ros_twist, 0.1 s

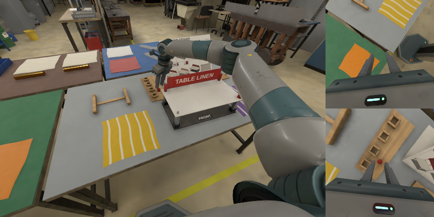R 801 -224 63, 18 10 -98, 50 -87 0, 36. L 407 436 256, 24 -24 -94, -71 -70 0, 45. Base. Camera 131 -24 555, 66 -22 -72, -31 -95 0

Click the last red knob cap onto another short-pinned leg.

right_twist: {linear: {x: 0.002, y: 0.002, z: -0.097}, angular: {x: 0.00, y: 0.00, z: 0.00}}
right_gripper: {position: 0.036}
left_twist: {linear: {x: 0.000, y: 0.000, z: 0.000}, angular: {x: 0.00, y: 0.00, z: 0.00}}
left_gripper: {position: 0.045}
cmd_vel: {linear: {x: 0.000, y: 0.000}, angular: {z: 0.00}}
